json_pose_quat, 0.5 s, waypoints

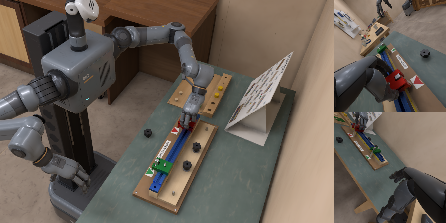R 339 -421 182, 0 0 -100, 91 42 0, 96, tips 17 -13 122, 29 106 123, 6 107 125, -18 107 121. L 512 124 96, 3 -1 -100, -10 99 -1, 45, tips 17 -14 123, 26 -76 125, 6 -76 124, -14 -43 56. Camera 907 -858 1179, -32 64 -70, 86 50 6
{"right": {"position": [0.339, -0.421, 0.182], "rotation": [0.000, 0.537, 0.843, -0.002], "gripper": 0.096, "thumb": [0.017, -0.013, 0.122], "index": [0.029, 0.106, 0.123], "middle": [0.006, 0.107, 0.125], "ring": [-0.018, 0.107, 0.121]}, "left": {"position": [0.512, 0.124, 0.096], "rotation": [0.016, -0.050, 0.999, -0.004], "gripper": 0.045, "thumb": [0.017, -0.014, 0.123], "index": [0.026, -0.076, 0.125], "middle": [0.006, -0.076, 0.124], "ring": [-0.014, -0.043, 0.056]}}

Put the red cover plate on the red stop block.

{"right": {"index": [0.029, 0.106, 0.124]}, "left": {"position": [0.512, 0.126, 0.090], "gripper": 0.030, "thumb": [0.018, -0.021, 0.123], "index": [0.026, -0.073, 0.125], "middle": [0.006, -0.072, 0.123], "ring": [-0.013, -0.043, 0.056]}}
